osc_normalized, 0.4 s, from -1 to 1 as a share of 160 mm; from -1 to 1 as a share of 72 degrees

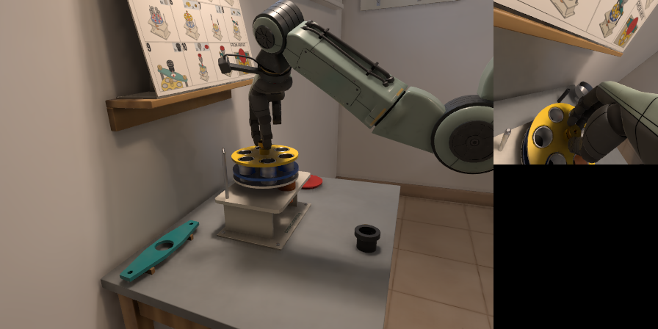R 586 -278 208, 1 0 -100, 23 -97 0, 17, tips 12 37 147, 31 70 148, 9 75 150, -14 51 68. Camera 500 439 397, 17 -93 -32, -99 -15 -6

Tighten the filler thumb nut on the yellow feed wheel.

[-0.001, 0.001, 0.000, 0.002, 0.002, -0.262, 1.00, 0.014, 0.004, -0.003, 0.000, 0.000, 0.000, -0.001, -0.011, -0.010, 0.000, 0.008, -0.010]
